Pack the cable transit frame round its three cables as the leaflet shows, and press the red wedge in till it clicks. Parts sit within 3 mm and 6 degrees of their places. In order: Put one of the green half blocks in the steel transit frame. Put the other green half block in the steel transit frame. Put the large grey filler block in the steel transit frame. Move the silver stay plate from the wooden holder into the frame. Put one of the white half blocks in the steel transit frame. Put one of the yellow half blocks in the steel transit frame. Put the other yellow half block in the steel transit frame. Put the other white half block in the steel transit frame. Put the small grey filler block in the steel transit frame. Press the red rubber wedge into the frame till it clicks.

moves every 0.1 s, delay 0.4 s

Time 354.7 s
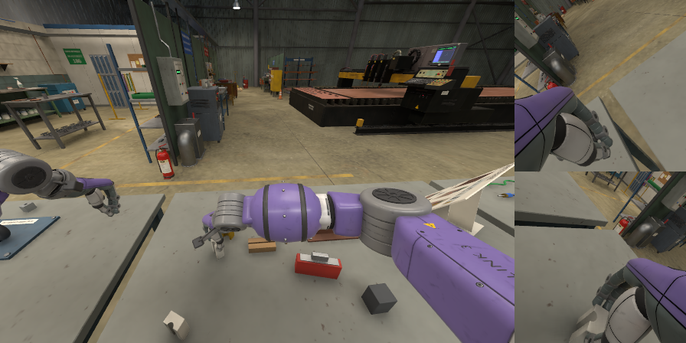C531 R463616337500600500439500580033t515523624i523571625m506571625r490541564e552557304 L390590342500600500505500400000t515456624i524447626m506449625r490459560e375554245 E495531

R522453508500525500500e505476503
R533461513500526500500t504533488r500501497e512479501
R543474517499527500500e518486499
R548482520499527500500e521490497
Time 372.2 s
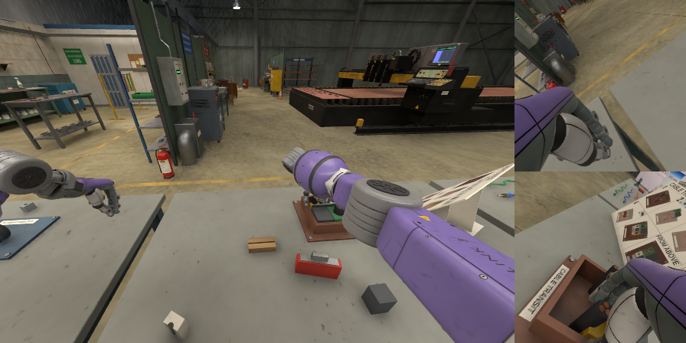C531 R551614379500600500600500507056t514511624i524581626m506583625r490542560e546554305 L390590342500600500505500400000t515456624i524447626m506449625r490459560e375554245 E495531

R500486500t500501500m500499500
R500473500500499500500e514485502
R498464498500492501500m500497500e529481500
R496461495499484500500m500495500e539481496
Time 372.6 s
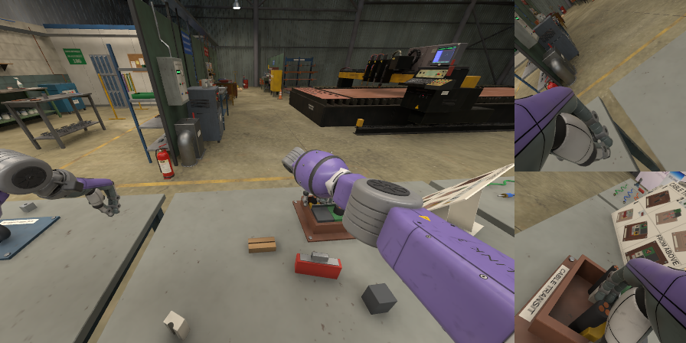C531 R551614379500600500600500507060t515511624i524582626m506589625r490541565e546554305 L390590342500600500505500400000t515456624i524447626m506449625r490459560e375554245 E495531

R491465489500478500500m500495500
R485474481500475500500m500496500
R481480475500473501500
R478488472499472501500
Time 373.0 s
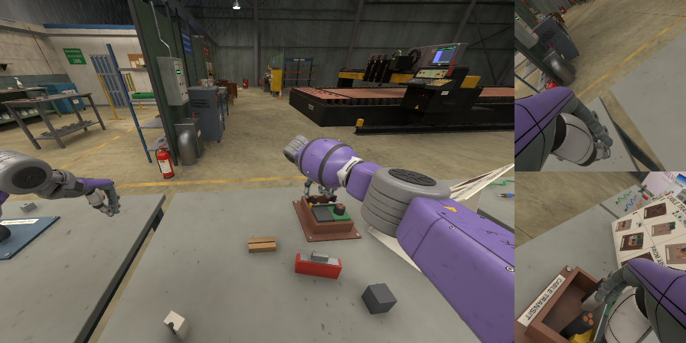C531 R550599378500600500598500519058t515511624i524582626m506586625r490540566e558546305 L390590342500600500505500400000t515456624i524447626m506449625r490459560e375554245 E495531

R476495471499473500500
R475498469499472500500e524497489
R475500469499472501500e521496489
R476500470499473501500
